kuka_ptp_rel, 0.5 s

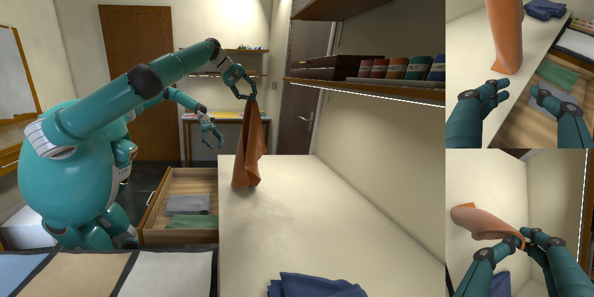R joints 135 34 -76 57 81 -77 53, 683 14 1254, 69 11 -72, 72 -2 69, 0, tips 0 -4 145, 12 8 148, -12 1 145. L joints 106 88 -94 111 125 -30 56, 537 184 981, 36 -64 -68, -87 -50 1, 32, tips 0 25 145, 12 -24 146, -12 -25 146. Torso joints 439. Base. Camera 539 -816 1347, 3 93 -36, 100 -3 1

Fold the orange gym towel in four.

R: PTP_REL {A1 -2.02, A2 -0.53, A3 -0.70, A4 -0.19, A5 0.28, A6 1.17, A7 0.09}
R: SET_thumb({thumb_x 0.0, thumb_y -1.0, thumb_z 0.7})
L: PTP_REL {A1 -2.55, A2 -1.48, A3 -0.06, A4 -1.05, A5 0.50, A6 0.73, A7 -1.15}
L: GRIP(32.1)
SET_torso({t1 7.9})
